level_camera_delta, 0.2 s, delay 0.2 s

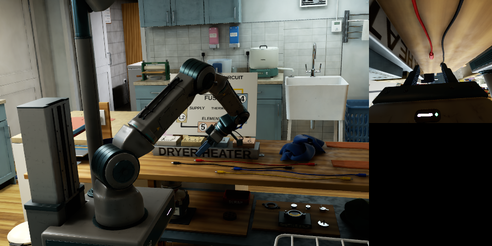R 43 508 1512, -68 71 16, -23 0 -97, 56. Base. Camera 556, -1 25 97, 100 5 0

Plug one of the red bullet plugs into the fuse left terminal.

R499518495499500501470 B500500500
